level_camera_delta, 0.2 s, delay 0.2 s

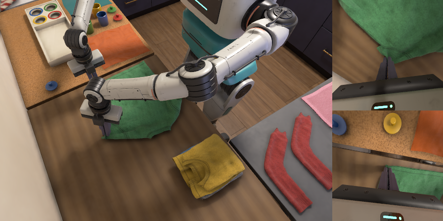R -316 784 606, 0 100 0, 83 0 55, 3. L -238 778 372, -12 99 -5, 98 11 -18, 4. Base. Camera 808, -1 86 52, 100 1 0

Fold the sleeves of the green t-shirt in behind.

R488499489499502501499 L482498477500487513497 B500500500
